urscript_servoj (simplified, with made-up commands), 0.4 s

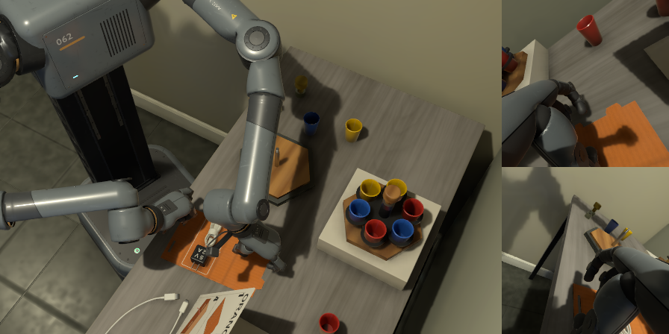R joints 33 55 -57 117 89 -50 -46, 419 -42 33, -4 15 -99, -8 98 15, 29, tips 17 15 108, 27 77 109, 6 44 75, -13 40 67. L joints 79 26 -91 60 -116 70 -86, 628 36 34, -14 -7 -99, -80 -58 16, 30, tips 17 -15 108, 27 -78 109, 6 -44 75, -13 -41 67. Torso joints 699. Camera 1038 -282 1307, -41 31 -86, 62 78 -2
right: servoj([0.5765, 0.9651, -0.9893, 2.0375, 1.5588, -0.8681, -0.8015])
right: rq_move(178)
right: set_thumb([0.017, 0.015, 0.108])
right: set_index([0.027, 0.077, 0.109])
right: set_middle([0.006, 0.044, 0.075])
right: set_ring([-0.013, 0.040, 0.067])
left: servoj([1.3828, 0.4583, -1.5866, 1.0394, -2.0276, 1.2241, -1.5021])
left: rq_move(175)
left: set_thumb([0.017, -0.015, 0.108])
left: set_index([0.027, -0.078, 0.109])
left: set_middle([0.006, -0.044, 0.075])
left: set_ring([-0.013, -0.041, 0.067])
set_torso([0.699])

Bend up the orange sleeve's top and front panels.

right: servoj([0.5481, 0.9439, -1.0080, 1.9909, 1.5452, -0.8431, -0.8456])
right: set_index([0.026, 0.078, 0.109])
right: set_ring([-0.013, 0.041, 0.067])
left: servoj([1.3466, 0.4160, -1.6013, 0.9796, -2.0474, 1.1826, -1.5083])
left: set_thumb([0.017, -0.014, 0.108])
left: set_index([0.026, -0.078, 0.109])
